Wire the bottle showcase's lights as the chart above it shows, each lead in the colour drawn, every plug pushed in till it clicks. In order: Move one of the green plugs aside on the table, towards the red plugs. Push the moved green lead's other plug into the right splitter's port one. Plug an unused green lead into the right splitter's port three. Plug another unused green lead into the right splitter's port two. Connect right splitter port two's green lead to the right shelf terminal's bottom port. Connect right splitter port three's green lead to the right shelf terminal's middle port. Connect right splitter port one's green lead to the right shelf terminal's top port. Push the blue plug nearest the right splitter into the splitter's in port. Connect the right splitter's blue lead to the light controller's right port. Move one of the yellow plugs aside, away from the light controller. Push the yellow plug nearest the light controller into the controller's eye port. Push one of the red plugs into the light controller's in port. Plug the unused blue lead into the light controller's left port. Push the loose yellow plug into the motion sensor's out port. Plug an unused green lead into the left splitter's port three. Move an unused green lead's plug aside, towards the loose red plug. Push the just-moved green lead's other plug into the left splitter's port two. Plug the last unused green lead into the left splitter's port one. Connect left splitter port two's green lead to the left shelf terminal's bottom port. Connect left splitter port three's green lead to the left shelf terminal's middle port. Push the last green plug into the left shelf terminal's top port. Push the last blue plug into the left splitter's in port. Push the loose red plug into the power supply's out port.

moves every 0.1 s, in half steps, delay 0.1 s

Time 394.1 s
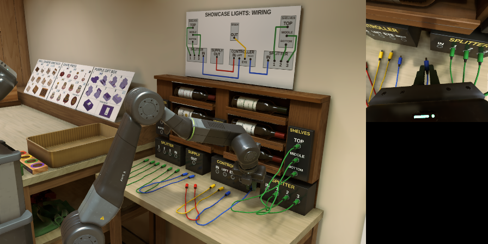C515 R570637532526585547587500451012e472549483

R545516512502538498500
R535530513502526498500
R521530509500514498500
R509524505
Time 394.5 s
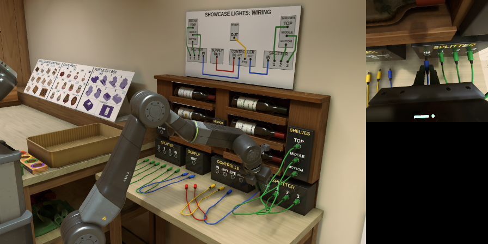C515 R579642534537584540573500432012e476552487

R502512502
hold
R498500500
hold
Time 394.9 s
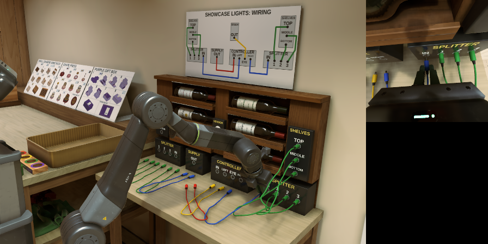C515 R580644535538584540572500431012e478553489

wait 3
R500500502
R501502504
R503502507
R505500507
